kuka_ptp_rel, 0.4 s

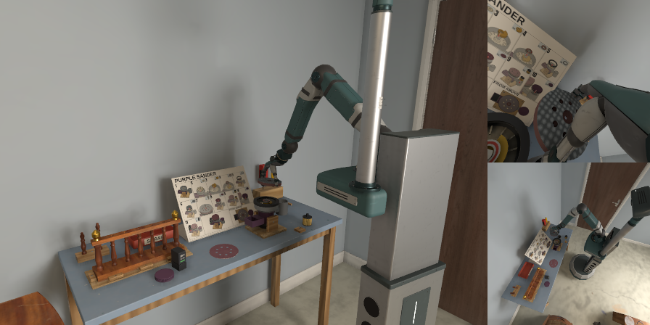R joints -7 44 111 -14 8, 623 85 214, 3 8 -100, 100 1 4, 96, tips 16 -19 119, 21 112 120, 4 112 122. Torso joints 819. Base. Camera -699 892 684, 87 -43 -23, -45 -90 0

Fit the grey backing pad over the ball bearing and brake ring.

PTP_REL {A1 -6.81, A2 -1.68, A3 9.97, A4 -7.76, A5 0.26}
